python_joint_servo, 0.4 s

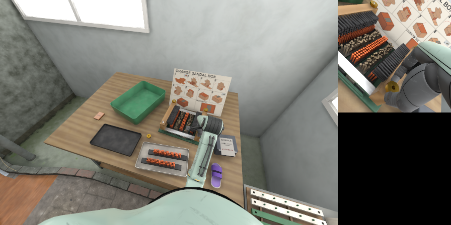R joints -5 13 118 8 -95 -11, 596 95 122, 0 0 -100, 94 33 0, 10, tips 19 35 148, 21 77 150, 8 53 81, -13 48 72. Torso joints 633. Base. Head 28 48. Camera 99 37 811, 59 31 -74, 47 -88 0
arm.servo_j([-0.090, 0.219, 2.062, 0.146, -1.653, -0.187])
arm.gripper.move(0.010)
arm.move_thumb(0.019, 0.035, 0.148)
arm.move_index(0.021, 0.077, 0.150)
arm.move_middle(0.008, 0.053, 0.081)
arm.move_ring(-0.013, 0.048, 0.072)
torso.move(0.633)
base.move(0.000, 0.000, 0.000)
head.move(0.488, 0.837)

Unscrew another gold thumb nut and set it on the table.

arm.servo_j([-0.042, 0.263, 2.043, 0.294, -1.719, -0.362])
arm.gripper.move(0.000)
arm.move_thumb(0.021, 0.050, 0.144)
arm.move_index(0.022, 0.064, 0.146)
arm.move_middle(0.008, 0.053, 0.077)
arm.move_ring(-0.013, 0.049, 0.069)
